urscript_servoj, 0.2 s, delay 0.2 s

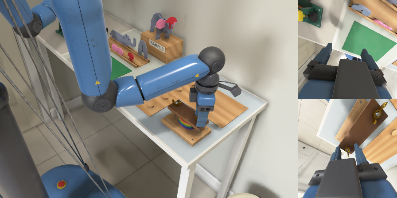R joints 37 -4 110 0 -106 -160, 340 -415 86, 0 0 -100, 84 54 0, 44. L joints 12 15 97 0 -112 -12, 506 308 140, 0 0 -100, 0 -100 0, 94. Torso joints 741. Base. Camera -284 -645 709, 62 44 -65, 59 -81 1
servoj([0.6514, -0.0661, 1.9201, -0.0050, -1.8542, -2.7919]) # right
rq_move(136) # right
servoj([0.2129, 0.2553, 1.6979, -0.0001, -1.9535, -0.2129]) # left
rq_move(0) # left
set_torso([0.741])
set_base([0.000, 0.000, 0.0000])

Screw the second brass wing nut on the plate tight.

servoj([0.6472, -0.0579, 1.9287, 0.0036, -1.8683, -2.7851]) # right
rq_move(132) # right
servoj([0.2130, 0.2558, 1.6968, 0.0000, -1.9531, -0.2129]) # left
set_base([0.000, 0.000, 0.0001])
